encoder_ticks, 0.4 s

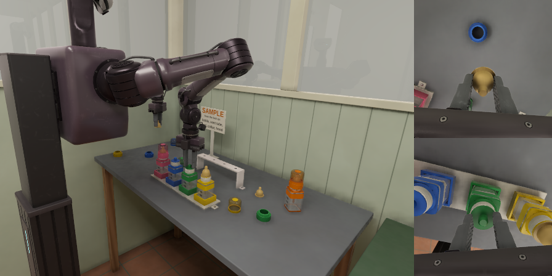R joints 110 34 -125 121 -62 3 -22, 386 -135 130, 0 -1 -100, 25 -97 1, 27. L joints 112 44 -121 84 -76 17 -125, 547 303 202, 0 1 -100, 95 31 0, 28. Torso joints 770. Base. Camera -276 -826 518, 71 65 -27, 68 -73 4
3303,2434,625,3421,1344,2078,1793,27,3318,2548,669,2999,1183,2237,631,28,770,0,0,2048

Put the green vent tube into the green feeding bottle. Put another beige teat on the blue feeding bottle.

3309,2435,628,3425,1340,2083,1796,28,3367,2459,672,3132,1219,2265,848,24,771,0,0,2048
